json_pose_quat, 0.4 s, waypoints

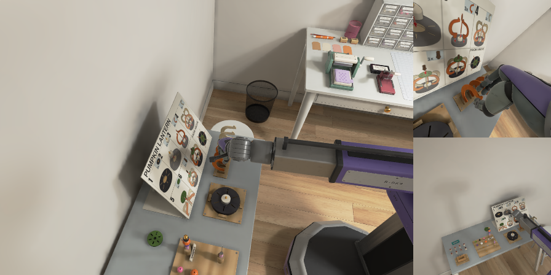R 687 -285 147, 0 0 -100, 14 -99 0, 15, tips 15 33 122, 24 62 122, 6 62 123, -9 31 78, -18 32 70. Base. Camera 803 346 1070, -5 -62 -78, -100 7 1
{"arm": {"position": [0.687, -0.285, 0.147], "rotation": [0.002, -0.998, -0.070, -0.002], "gripper": 0.015, "thumb": [0.015, 0.033, 0.122], "index": [0.024, 0.062, 0.122], "middle": [0.006, 0.062, 0.123], "ring": [-0.009, 0.031, 0.078], "little": [-0.018, 0.032, 0.070]}, "base": [0.000, 0.000, 0.000]}

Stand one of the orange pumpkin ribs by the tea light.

{"arm": {"position": [0.693, -0.309, 0.124], "rotation": [0.000, -0.993, 0.120, -0.001], "thumb": [0.015, 0.032, 0.122], "index": [0.024, 0.063, 0.123], "middle": [0.006, 0.063, 0.123], "ring": [-0.009, 0.031, 0.077], "little": [-0.018, 0.032, 0.071]}}
